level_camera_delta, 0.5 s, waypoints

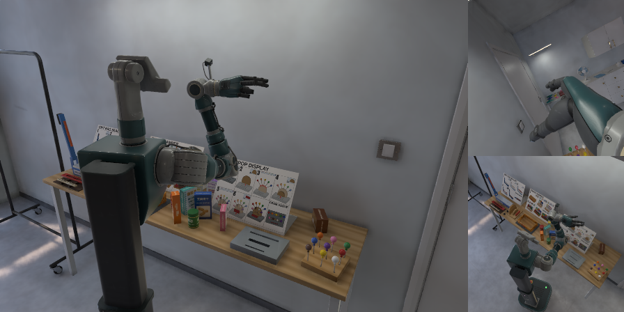R 87 186 1181, 92 24 33, 40 -39 -83, 96, tips 15 -12 123, 23 106 124, 6 106 125, -10 40 66, -21 40 60. Base. Camera 884, 0 36 93, 100 -1 0

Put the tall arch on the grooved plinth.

R501500500500500500500t500500500i499500500m499500500r500500500l500500501 B545616499
